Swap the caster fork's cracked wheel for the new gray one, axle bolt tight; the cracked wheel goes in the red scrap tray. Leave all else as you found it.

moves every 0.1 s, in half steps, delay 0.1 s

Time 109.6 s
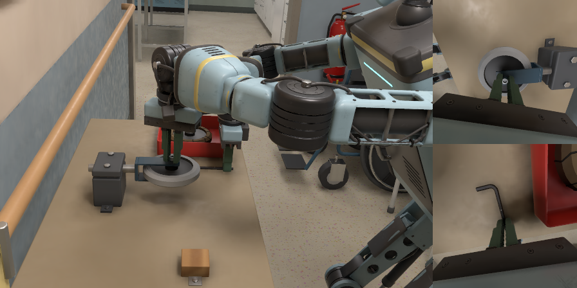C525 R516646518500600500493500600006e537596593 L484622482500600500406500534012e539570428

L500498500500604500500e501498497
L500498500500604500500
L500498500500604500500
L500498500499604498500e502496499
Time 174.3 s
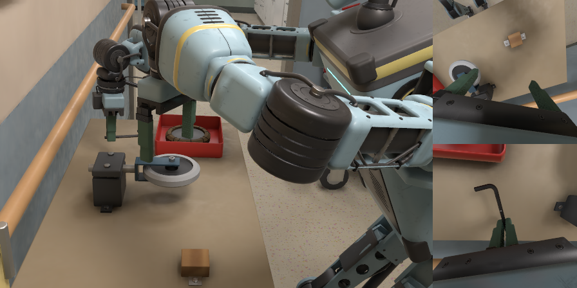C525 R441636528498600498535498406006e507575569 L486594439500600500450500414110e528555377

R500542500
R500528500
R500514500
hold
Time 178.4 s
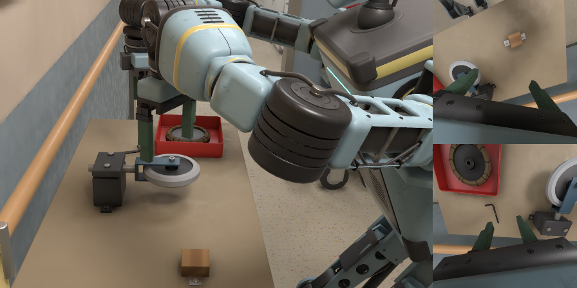C525 R460607523500600500536500407050e511560581 L486594439500600500450500414110e529555377

hold
hold
hold
hold
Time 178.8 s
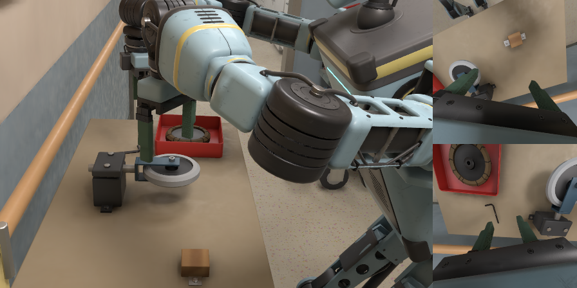C525 R460607523500600500536500407050e511560581 L486594439500600500450500414110e529555377

done
